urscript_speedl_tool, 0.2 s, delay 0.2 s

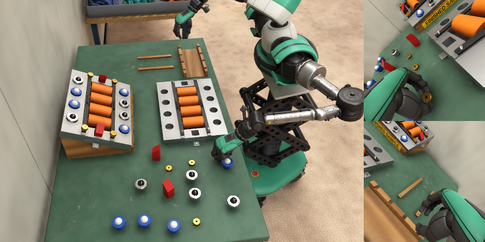R 6 921 1603, 0 100 0, -93 0 -37, 24, tips 15 27 124, 24 66 125, 6 66 126, -10 40 66, -21 39 59. L 162 1042 871, 0 100 -1, 99 1 12, 19, tips 15 -28 124, 24 -62 125, 6 -61 125, -10 -40 62, -21 -40 56. Base. Camera 1061, 0 70 72, 100 0 0

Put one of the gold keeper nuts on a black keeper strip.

speedl(in_tool([0.000, 0.000, 0.000, 0.00, 0.00, 0.00]), a=5) # right
rq_move(192) # right
set_thumb([0.000, 0.000, 0.000]) # right
set_index([0.000, 0.000, 0.000]) # right
set_middle([0.000, 0.000, 0.000]) # right
set_ring([0.000, 0.000, 0.000]) # right
set_little([0.000, 0.000, 0.000]) # right
speedl(in_tool([0.207, -0.100, -0.110, 0.00, 0.00, 0.00]), a=5) # left
rq_move(246) # left
set_thumb([0.000, 0.000, 0.000]) # left
set_index([0.000, 0.000, 0.000]) # left
set_middle([0.000, 0.000, 0.000]) # left
set_ring([0.000, 0.000, -0.009]) # left
set_little([0.001, 0.000, -0.006]) # left
set_base([0.000, 0.000, 0.00])
